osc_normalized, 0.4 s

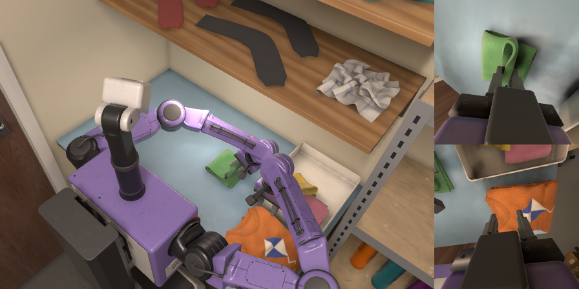R 356 -257 171, 4 0 -100, 0 -100 0, 42. L 493 -35 49, 0 51 -86, 0 -86 -51, 21. Base. Camera -241 -493 1189, 51 39 -76, 64 -77 4

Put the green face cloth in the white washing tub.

[0.000, 0.000, 0.000, 0.000, 0.000, 0.000, 0.10, -0.002, -0.064, 0.008, -0.137, 0.000, 0.001, 0.40, 0.000, 0.000, 0.000]
